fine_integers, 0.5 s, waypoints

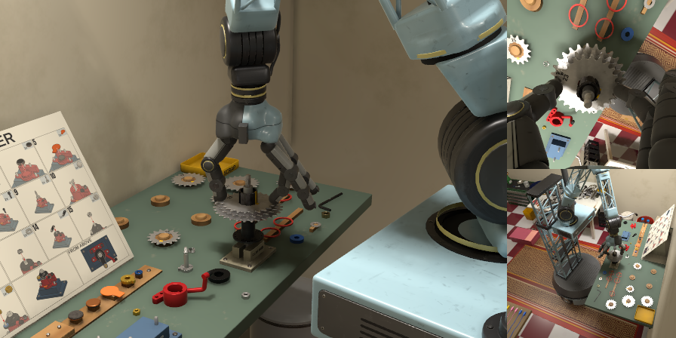R 520 -75 135, 3 -6 -100, -86 -50 0, 76, tips 0 -56 176, 30 109 170, 0 43 177, -30 109 169. Camera -206 791 618, 60 -72 -36, -77 -64 0
52048,-7474,13488,26935,-15454,912,7615,0,-5604,17648,3034,10882,16968,0,4341,17730,-3034,10879,16860

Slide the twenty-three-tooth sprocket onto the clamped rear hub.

52211,-7386,13370,26959,-15462,943,6110,0,-5750,17641,3034,10939,16913,0,3542,16945,-3034,9812,17477
